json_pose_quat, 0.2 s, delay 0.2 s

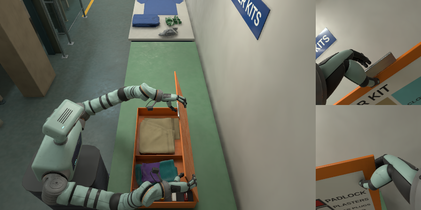R 726 -218 393, 53 73 -44, 85 -47 24, 26, tips 13 20 104, 18 58 106, 4 59 105. L 707 112 463, 58 -14 -81, -82 -5 -58, 44, tips 13 -11 104, 18 -68 105, 3 -68 105. Base. Camera 587 -566 1238, 1 67 -74, 100 0 0
{"right": {"position": [0.726, -0.218, 0.393], "rotation": [0.173, -0.697, -0.484, -0.500], "gripper": 0.026, "thumb": [0.013, 0.020, 0.104], "index": [0.018, 0.058, 0.106], "middle": [0.004, 0.059, 0.105]}, "left": {"position": [0.707, 0.112, 0.463], "rotation": [0.163, -0.673, 0.670, -0.266], "gripper": 0.044, "thumb": [0.013, -0.011, 0.104], "index": [0.018, -0.068, 0.105], "middle": [0.003, -0.068, 0.105]}, "base": [0.000, 0.000, 0.000]}

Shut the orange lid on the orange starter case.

{"right": {"rotation": [0.172, -0.697, -0.484, -0.500], "gripper": 0.023, "thumb": [0.013, 0.023, 0.104]}, "left": {"position": [0.707, 0.112, 0.466], "rotation": [0.164, -0.676, 0.667, -0.265], "gripper": 0.019, "thumb": [0.013, -0.025, 0.104], "index": [0.018, -0.055, 0.105], "middle": [0.003, -0.056, 0.105]}}
